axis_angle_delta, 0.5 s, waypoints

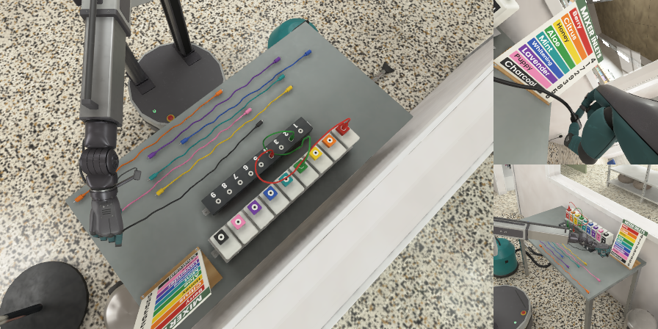R 781 -536 157, 19 -46 -87, 90 -27 33, 0, tips 19 36 104, 19 60 104, 7 33 70, -8 29 64, -17 31 56. Base. Camera 1008 -258 948, -20 18 -96, 61 79 2

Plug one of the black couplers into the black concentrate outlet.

position: 4.4 7.1 8.7; rotation: 0.66 -0.65 -0.39 35.7; thumb: 0.2 1.5 -1.0; index: 0.3 -1.4 -0.9; middle: 0.0 0.0 0.0; ring: -0.1 0.0 -0.2; little: 0.1 0.0 0.1
base: 0.0 0.0 0.0
